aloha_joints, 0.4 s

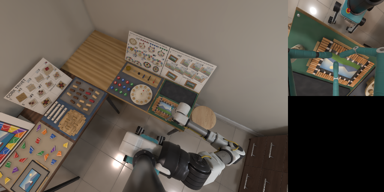R joints 38 48 -80 132 45 -85 -4, 347 -103 40, 1 10 -99, 9 99 10, 22, tips 0 -17 168, 15 8 168, -15 9 167. Torso joints 485. Camera 26 13 1178, 33 15 -93, 39 -92 0
[0.660, 0.833, -1.392, 2.307, 0.786, -1.485, -0.066, 0.13, 0.000, -0.017, 0.168, 0.015, 0.008, 0.168, -0.015, 0.009, 0.167, 0.485]

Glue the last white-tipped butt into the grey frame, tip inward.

[0.852, 0.677, -1.315, 2.254, 1.001, -1.712, -0.030, 0.13, 0.000, -0.018, 0.168, 0.014, 0.008, 0.168, -0.016, 0.009, 0.168, 0.485]
